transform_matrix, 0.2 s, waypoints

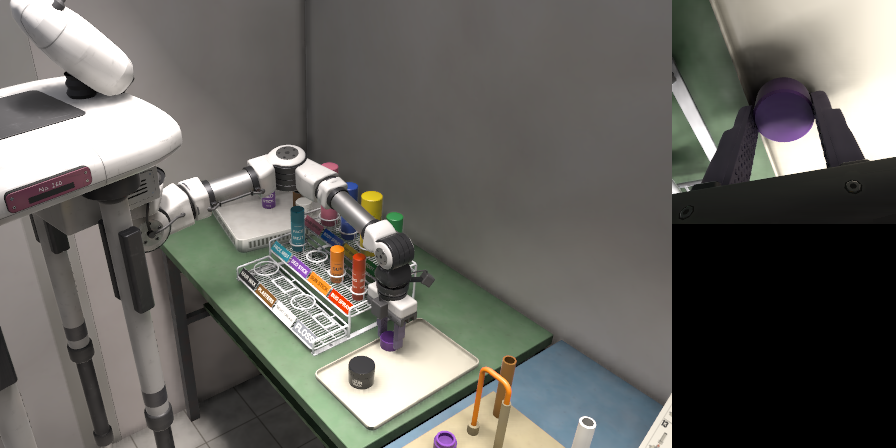R 529 -465 27, 0 -2 -100, -22 -97 2, 42. Base. Camera -381 -1081 958, 66 56 -51, 65 -76 1
matrix: 0.975 -0.222 -0.003 0.529 -0.222 -0.975 -0.019 -0.465 0.001 0.019 -1.000 0.027; gripper: 0.042
base: 0.000 0.000 0.000

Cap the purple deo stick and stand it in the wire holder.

matrix: 0.975 -0.222 -0.004 0.529 -0.222 -0.975 -0.018 -0.465 0.000 0.018 -1.000 0.042; gripper: 0.029
